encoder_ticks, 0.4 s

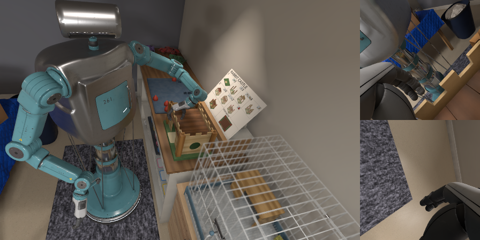R joints -22 22 -16 94 -15 -76 52, 156 -361 732, -53 -18 -83, 74 -57 -35, 96, tips 15 -12 123, 21 106 124, 4 106 125. L joints 42 57 -51 97 101 -101 -108, 319 301 1004, -2 -2 -100, 80 60 -2, 55, tips 15 -12 124, 21 -82 126, 4 -82 125. Torso joints 449. Base. Camera 679 -540 1774, -28 71 -65, 86 48 15
1802,2302,1862,3119,1877,1188,2645,96,15,-12,123,21,106,124,4,106,125,2531,2695,1465,3157,3196,901,815,55,15,-12,124,21,-82,126,4,-82,125,449,0,0,2048

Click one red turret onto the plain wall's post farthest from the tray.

1802,2302,1862,3118,1877,1189,2645,96,15,-12,123,21,106,124,4,106,125,2555,2710,1484,3189,3229,872,852,55,16,-12,124,22,-83,125,4,-82,125,449,0,0,2048
